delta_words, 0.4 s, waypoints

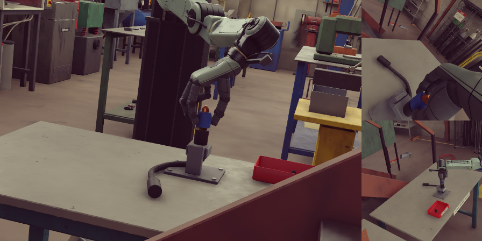R 103 311 1482, 0 100 0, -99 0 -16, 32, tips 19 29 149, 31 81 150, 7 81 149, -13 52 67. Camera 458, 3 21 98, 99 -13 0

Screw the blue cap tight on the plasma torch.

R right 0 tipaway 0 open 11t501494500i500508500m500505500r500499504
